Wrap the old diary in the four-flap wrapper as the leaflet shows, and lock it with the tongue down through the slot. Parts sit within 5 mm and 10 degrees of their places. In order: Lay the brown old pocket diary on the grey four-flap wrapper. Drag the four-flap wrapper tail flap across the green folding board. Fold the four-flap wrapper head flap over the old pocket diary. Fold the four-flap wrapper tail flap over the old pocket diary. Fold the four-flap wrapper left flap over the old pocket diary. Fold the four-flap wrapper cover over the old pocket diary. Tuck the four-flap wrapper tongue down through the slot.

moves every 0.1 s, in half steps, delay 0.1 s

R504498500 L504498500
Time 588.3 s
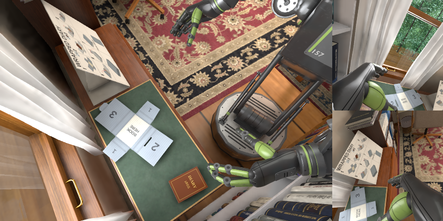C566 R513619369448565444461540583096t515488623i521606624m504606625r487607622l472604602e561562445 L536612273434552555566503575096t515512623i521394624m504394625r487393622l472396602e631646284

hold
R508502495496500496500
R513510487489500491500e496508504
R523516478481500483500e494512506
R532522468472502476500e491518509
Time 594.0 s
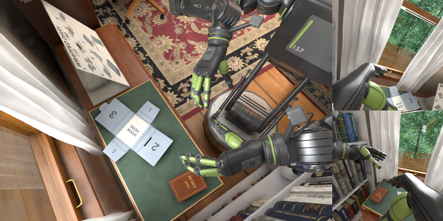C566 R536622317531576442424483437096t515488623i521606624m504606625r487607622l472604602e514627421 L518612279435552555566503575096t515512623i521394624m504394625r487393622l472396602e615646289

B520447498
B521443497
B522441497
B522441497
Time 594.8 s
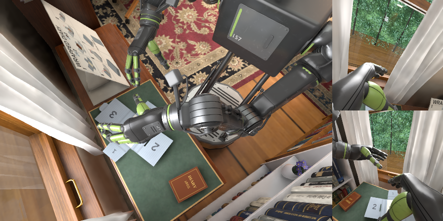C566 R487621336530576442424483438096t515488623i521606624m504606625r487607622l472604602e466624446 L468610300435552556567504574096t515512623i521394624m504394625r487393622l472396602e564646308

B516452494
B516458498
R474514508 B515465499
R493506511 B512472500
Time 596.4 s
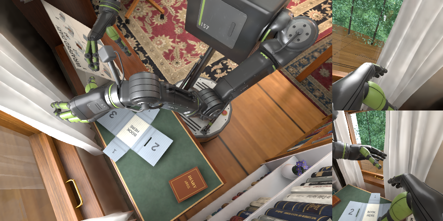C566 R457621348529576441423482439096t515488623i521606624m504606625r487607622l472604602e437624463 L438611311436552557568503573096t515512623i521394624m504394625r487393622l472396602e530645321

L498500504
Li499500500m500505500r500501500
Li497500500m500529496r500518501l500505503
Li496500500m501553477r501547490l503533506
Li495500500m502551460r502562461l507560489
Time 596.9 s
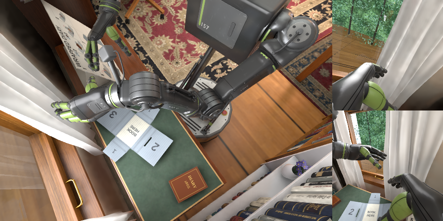C566 R457621348529576441423482439096t515488623i521606624m504606625r487607622l472604602e437624463 L438611311436552557568503573096t515512623i520394624m504405625r487399622l472397603e530645321

Lm502529456r502542450l507556459
Lr501516459l502527455
Lm500501490l501504474
Lm500501497
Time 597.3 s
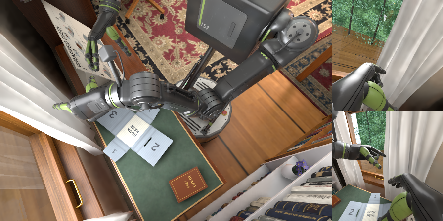C566 R457621348529576441423482439096t515488623i521606624m504606625r487607622l472604602e437624463 L438611311436552557568503573072t515512623i515395624m506456577r490459573l479463570e530645321

Lr501500498l501500498
R495502508 L506506498498496498500
R495486508 L531518484494486494500r500500499l500500498e547524455
R495480508 L554530470489476489500l500500498e573530431
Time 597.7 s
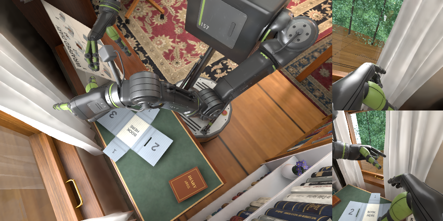C566 R457621348529576441423482439096t515488623i521606624m504606625r487607622l472604602e437624463 L439611311436552556567503574072t515512623i515395624m506457574r490460567l479461562e531645321

R496506506 L564538464489472487500e589522418
R495530508 L562540466489472487500l500500498e596512415
R493528511 L564544466489472485500e601502417
L566546463491472483500e594504436
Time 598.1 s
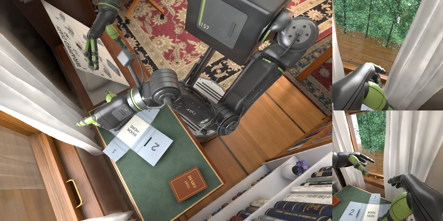C566 R457621348529576441423482439096t515488623i521606624m504606625r487607622l472604602e437624462 L452619302431562537551505586072t515512623i515395624m506457574r490460566l478461560e544648307

L566548461493472482500e583516458
L565550459493472482500
L565552459495472484500
L565552459495472484500
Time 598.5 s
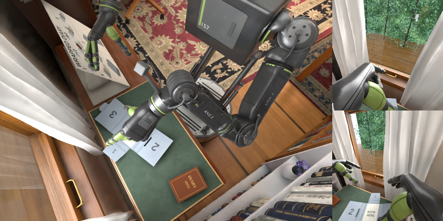C566 R457622348529576441423482439096t515488623i521606624m504606625r487607622l472604602e438624463 L467629292433572518531506595072t515512623i515395624m506457574r490460566l478461559e557649300

L565554459497472484500
L565556459499472484500
L565558457501470484500
L567560457503470484500e581516488
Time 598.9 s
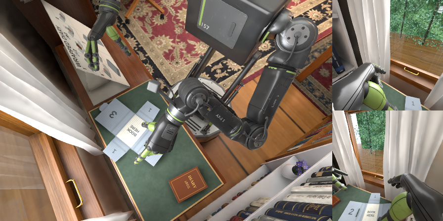C566 R457621348529576441423482439096t515488623i521606624m504606625r487607622l472604602e438624463 L482641282439579502511506599072t515512623i515395624m506457574r490460566l478461559e567654298

L569560455505470482500
L569560455507468482500
L567560455507468482500
L565562455507468482500
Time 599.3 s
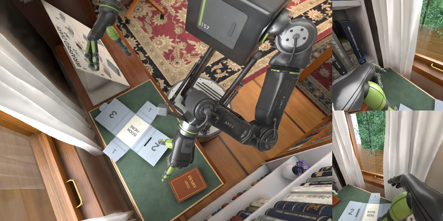C566 R457621348529576441423482439096t515488623i521606624m504606625r487607622l472604602e438624463 L498654272450586492488502599072t515512623i515395624m506457574r490460566l478461559e577658298

L563564458507470482500
L561566460507472482500e566506500
L552564466505474486500e560504502
L540562473505480488500
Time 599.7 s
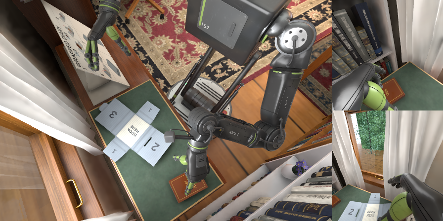C566 R457621348529576441423482439096t515488623i521606624m504606625r487607622l472604602e438624463 L513668262465593487466500594072t515512623i515395624m506457574r490460566l478461559e585660299

L523556484503488492500
L512550493502494496500
L502544500
L500536502
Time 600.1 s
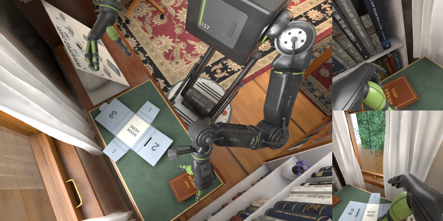C566 R457621348529576441423482439096t515488623i521606624m504606625r487607622l472604602e438623464 L520680257472595486457500590072t515512623i515395624m506457574r490460566l478461559e589662301

L498522504
hold
hold
hold
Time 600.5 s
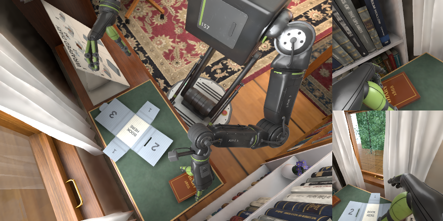C566 R457621348529576441423482439096t515488623i521606624m504606625r487607622l472604602e438623464 L520685257472595486456500590072t515512623i515395624m506457574r490460566l478461559e590664302

hold
hold
L496502506
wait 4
L500514500
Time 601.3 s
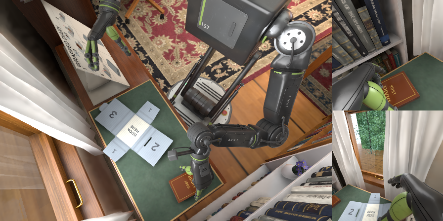C566 R457621348529576441423482439096t515488623i521606624m504606625r487607622l472604602e438623463 L520685258472595486456500590072t515512623i515395624m506457574r490460566l478461559e590664302

L500524498
L500528498
L498524500
L498522502
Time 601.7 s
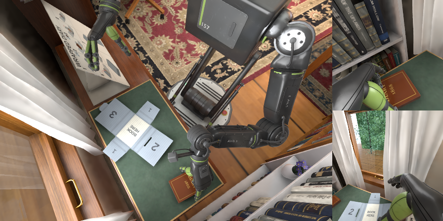C566 R457621348529576441423482439096t515488623i521606624m504606625r487607622l472604602e438623463 L520689257472595486456500590072t515512623i515395624m506457574r490460566l478461559e591665304

L498518504
L500512504
hold
hold
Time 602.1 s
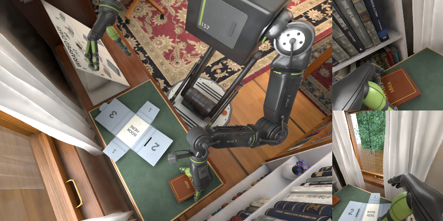C566 R457621348529576441423482439096t515488623i521606624m504606625r487607622l472604602e438623463 L520692257472595486456500590072t515512623i515395624m506457574r490460566l478461559e591666305

hold
Lt500491502i500515502
Lt500488502i500518502
Lt500487501i500514501
Lt500495500i501500500
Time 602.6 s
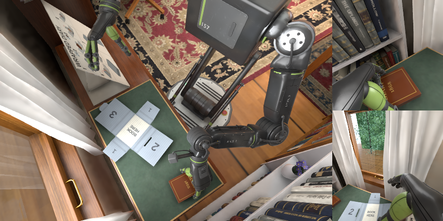C566 R457621348529576441423482439096t515488623i521606624m504606625r487607622l472604602e438623463 L520692257472595486456500590058t515505625i515407626m506457574r490460566l478461559e591666305

Lt500494502i501506501m500500499r500500499
Lt501488502i501515501m500500497r500500497l501500497
Lt501484502i501520501
Lm500500497r500500497l501499497
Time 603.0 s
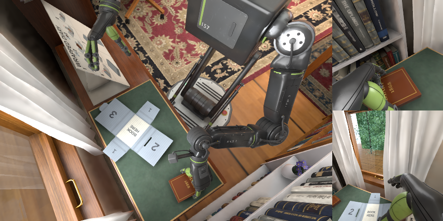C566 R457621348529576441423482439096t515488623i521606624m504606625r487607622l472604602e438623463 L520692257472595486456500590057t515503625i515407625m506457573r490460565l478461559e591666305

Lt500483501m500500497r500500497l501499497
Lm500500497
Li500519500m500500497r500500497l500500498
L498498502m500500497r500499497l500500498
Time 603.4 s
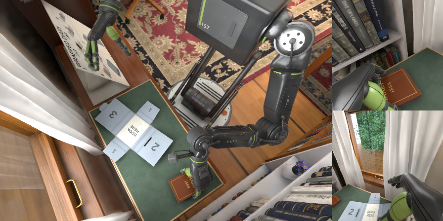C566 R457621348529576441423482439096t515488623i521606624m504606625r487607622l472604602e438623463 L520692257472595486456500590055t515502625i515407626m506456569r490460561l479460555e591666305

L498488502e525488488
L496476504500502500500m500500497r500499498l500499498
L493466511500510500500
L487460515500518500500
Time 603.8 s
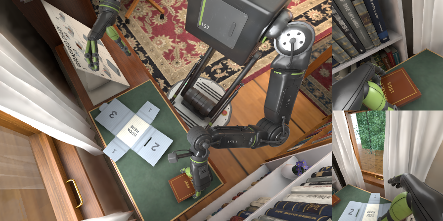C566 R457621348529576441423482439096t515488623i521606624m504606625r487607622l472604602e438623463 L520690257472595486457500590056t515503625i514408626m506456566r490459558l479460552e591665303

L479462521500528498500t501483502m500499498r500499499l500499499
L474470526500534498500
L472480528500534500500
L474490526500534500500m500499500r499499499
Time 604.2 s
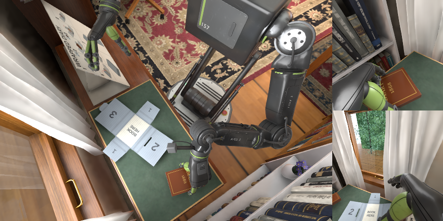C566 R457621348529576441423482439096t515488623i521606624m504606625r487607622l472604602e438623464 L516682261470595492475501597056t515503625i514408626m506456563r490458557l478459551e591662301

L474496526500536500500
L472496526500536500500
L474496528500536500500e543484489
L474496526500536500500e543482487
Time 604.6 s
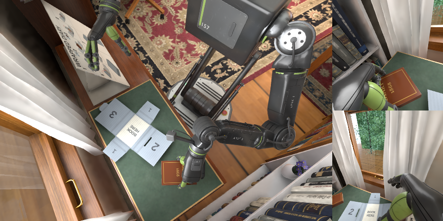C566 R457621348529576441423482439096t515488623i521606624m504606625r487607622l472604602e438623464 L510680266469595500502501600057t515503625i514408626m506455563r489458556l478458551e593661300

L474496526502536500500
L472496526502536500500
L472498526500536500500
L474498526500536500500
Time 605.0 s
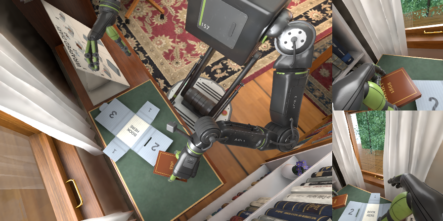C566 R457621348529576441423482439096t515488623i521606624m504606625r487607622l472604602e438624463 L504678272471595509529500596057t515503625i514408626m506455563r489458556l478458551e594659298

L474498526500536500500
L472498526500536502500
L472500528500536502500
L472500528500534500500
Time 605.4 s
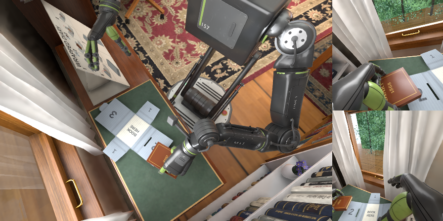C566 R457621348529576441423482439096t515488623i521606624m504606625r487607622l472604602e438624463 L499678277474595516554501584057t515503625i514408626m506455563r489458556l478458551e593657296

L472500526500532500500
L472500526500532500500
L472502526500530500500
L472500528500530500500
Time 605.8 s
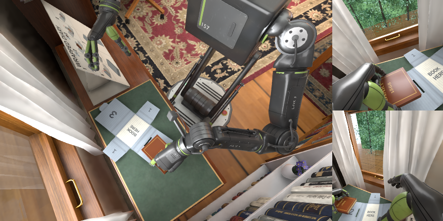C566 R457621348529576441423482439096t515488623i521606624m504606625r487607622l472604602e438624463 L493678282479595522574501568057t515503625i514408626m506455563r489458556l478458551e590656295

L472502530502532500500
L472500528500534500500
L470502528500534500500
L470502528500536500500
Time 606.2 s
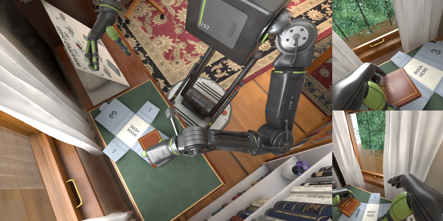C566 R457621348529576441423482439096t515488623i521606624m504606625r487607622l472604602e438624463 L487678288485595527588500547057t515503625i514408626m506455563r489458556l478458551e585654294

L470502528500536500500
L470502528500536500500
L472504528500536500500
L472504528500536500500
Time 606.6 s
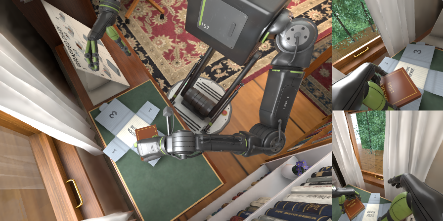C566 R457621348529576441423482439096t515488623i521606624m504606625r487607622l472604602e438624463 L481678294493595530598500521057t515503625i514408626m506455563r489458556l478458551e577652294

L472504528500536500500
L472504528500536500500
L472504528500536500500
L472504528500536500500
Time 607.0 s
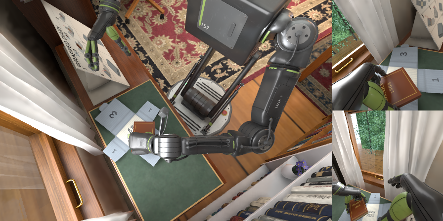C566 R457621348529576441423482439096t515488623i521606624m504606625r487607622l472604602e438624463 L475679300502595531600500494057t515503625i514408626m506455563r489458556l478458551e567650295

L472506526500534500500
L474506526498532500500
L474506526498532500500
L476508524500530498500
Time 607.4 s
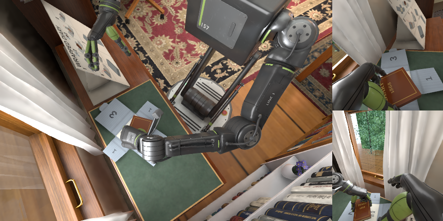C566 R457621348529576441423482439096t515488623i521606624m504606625r487607622l472604602e438624463 L470680305510595529595500468057t515503625i514408626m506455563r489458556l478458551e556646298

L476514524500528498500
L477524522498528500500
L477536520498526500500
L481538515500520500500
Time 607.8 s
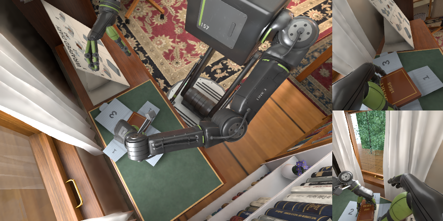C566 R457621348529576441423482439096t515488623i521606624m504606625r487607622l472604602e438624463 L465683310516595526585500447057t515503625i514408626m506455563r489458556l478458551e544642304

L489522509500510500500
hold
hold
hold
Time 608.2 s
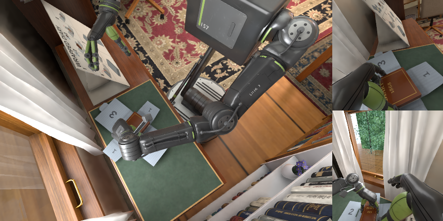C566 R457622348529576441423482439096t515488623i521606624m504606625r487607622l472604602e437624463 L463688312519595524579500439057t515503625i514408626m506455563r489458556l478458551e538640308

L498502502
L496504502500502500500
L494506500
L492508501500504500500t500483501i502518500r500499500
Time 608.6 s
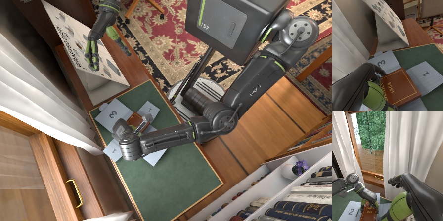C566 R457621348529576441423482439096t515488623i521606624m504606625r487607622l472604602e437624463 L463688312519595524579500439057t515503625i514408626m506455563r489458556l478458551e538640308

L492510501
L494510500
L496510500
L496510500
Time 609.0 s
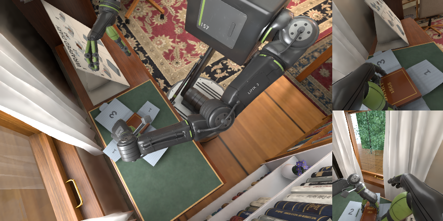C566 R457622348529576441423482439096t515488623i521606624m504606625r487607622l472604602e437624463 L462690312519595524578500438057t515503625i515408626m506455563r490457556l478458551e536639310

L496510500
L496508502
L498506502
R497506508 L498500500
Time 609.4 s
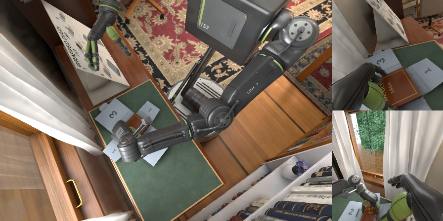C566 R457621348529576441423482439096t515488623i521606624m504606625r487607622l472604602e437624463 L462692312519595524578500438057t514503625i516409626m506455563r490457556l478458551e535639310

hold
hold
L496502502t502482502
hold
hold
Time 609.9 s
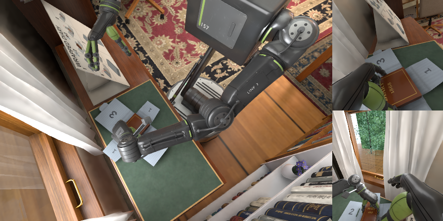C566 R457621348529576441423482439096t515488623i521606624m504606625r487607622l472604602e437624463 L462692312519595524578500438057t515503625i516409626m506455563r490457556l478458551e535639310

Lt501483502i500516501
L498502502t501492501i500508501
Lt500501500i501500500
Lt500503500i501498500
Lt500504500i500497500
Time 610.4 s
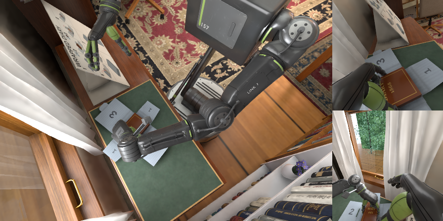C566 R457621348529576441423482439096t515488623i521606624m504606625r487607622l472604602e437624463 L462692312519595524578500438058t515504625i515407626m506455563r490457556l478458551e536640310

Lt500507499i500489499m500501503r500501502l500501502
Lm500502507r500502504l500501503
Lt500503499i500495499m500502507r500502507l501503504
Lt500499501m500500506l501501505
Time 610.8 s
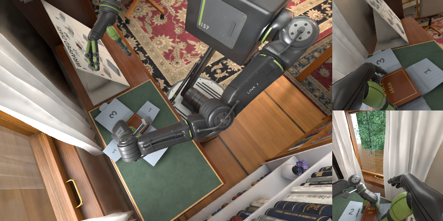C566 R457621348529576441423482439096t515488623i521606624m504606625r487607622l472604602e437624463 L462692312519595524578500438071t515511623i516396624m506456566r490458558l478459553e536640310

Lm500500505r500500503
Li499500500r500500502l500499503
L496498502m500500502r500500502l500500502
L496494502
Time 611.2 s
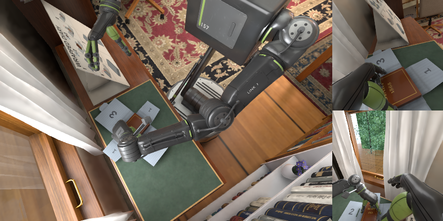C566 R457621348529576441423482439096t515488623i521606624m504606625r487607622l472604602e437624463 L462692312519595524578500438069t515510624i516396624m506457574r490459564l478460558e536640310

L498484500
L498474500r500501501l501500501
L498462500
L498450502
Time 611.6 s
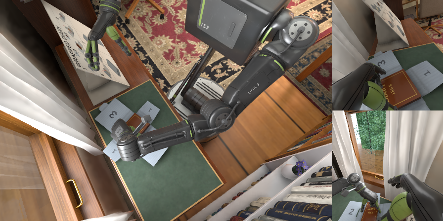C566 R457621348529576441423482439096t515488623i521606624m504606625r487607622l472604602e437624463 L462688312519595524578500438069t515510624i515396624m506457574r490459566l478461559e536639309

L496458502
L496482502
L498498502
hold
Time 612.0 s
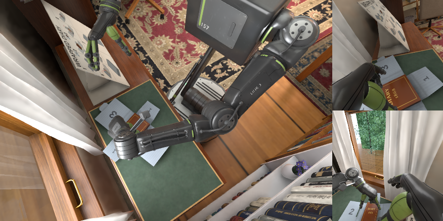C566 R457621348529576441423482439096t515488623i521606624m504606625r487607622l472604602e437624463 L462680312519595524578500438069t515510624i515396624m506457574r490460566l479461560e537637307

hold
B497501506
B489502521
B479503539
B472504552
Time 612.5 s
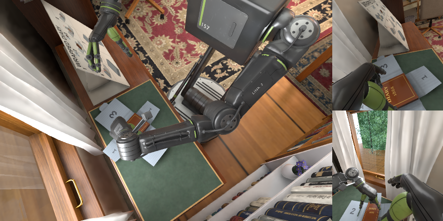C566 R459622346531576442424483437096t515488623i521606624m504606625r487607622l472604602e437624461 L465680310519595525580500440069t515510624i515396624m506457574r490460566l479461560e541637308

B469505556
R493506509 B472505551
B479503539
B489501520
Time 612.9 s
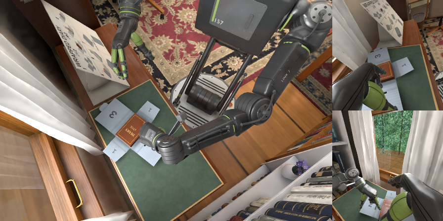C566 R481621341539576448435482426096t515488623i521606624m504606625r487607622l472604602e439624450 L492679306514595527588500453069t515510624i515396624m506457574r490460566l479461560e566637315

hold
hold
hold
hold
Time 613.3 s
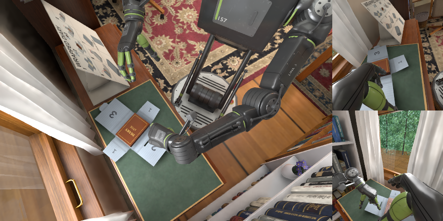C566 R483622340541576449438483424096t515488623i521606624m504606625r487607622l472604602e440624448 L496680305514595528590500456069t515510624i515396624m506457574r490460566l479461560e570637317

hold
hold
hold
hold
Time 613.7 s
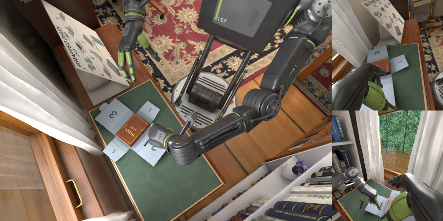C566 R484621340541576449438482424096t515488623i521606624m504606625r487607622l472604602e439624447 L497680305513595527590500456069t515510624i515396624m506457574r490460566l479461560e571637317

hold
hold
Rm500497500
Ri498500500m500480498r500487501l500497502
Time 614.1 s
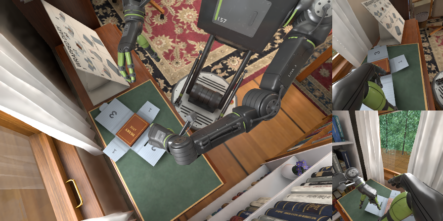C566 R484621340541576449438482424096t515488623i521606624m504606625r487607622l472604602e440624448 L496680305514595528590500456069t515510624i515396624m506457574r490460566l479461560e571637317

Ri496500500m500453483r500460494l502476507
Ri495500500m502445459r502440468l506444494
Rm502463455r503451451l507440465
Ri498500500m502486469r503478455l504465454
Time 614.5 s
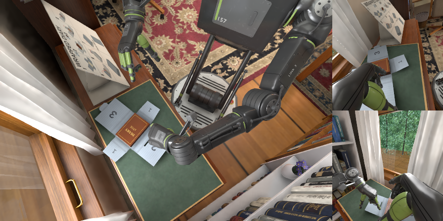C566 R484621340541576449438482424074t515488623i517605624m505550595r488551602l476559604e440624448 L496680305514595528590500456069t515510624i515396624m506457574r490460566l479461560e571637317

Rl501493468
Rl500501487
Rt500501500i500499500m500500499r500500497l501501495 L498500502
R492514505502490502500t500504501i500495501m500500498r500500498 L510492503502490496500
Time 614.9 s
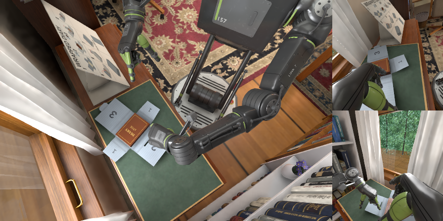C566 R484621340541576449438482424071t515488623i515605624m506543575r490540567l478539562e440624448 L496680305514595528590500456069t515510624i515396624m506457574r490460566l479461560e571637317

R492526503507476508500t500509502i500492502m500500497r500500498l501500498 L526482504507476491500
R494534502509468509500t500507502i500495502m500500498r500500498 L536476504511468491500
R494534500507464510500t500502501i500499501m500500501r500500499l500500499 L538474505511466489500
R494536500507464510500t500496499i500503499r500500501l499500500 L539476507511466489500
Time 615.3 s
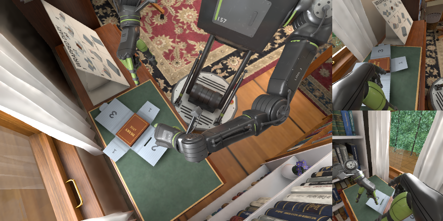C566 R484626339544580460453483413060t515495625i515599626m506543572r490540565l479539559e440624448 L503675306513593535596497473069t515510624i515396624m506457574r490460566l479461560e579641314

R494538500507466510500t500497499l500500501 L537476508511468489500
R494538500507466510500 L539476507513468489500
R496540500507464510500i500503499 L539476507513468489500
R496542502505466510500 L539480507511468491500
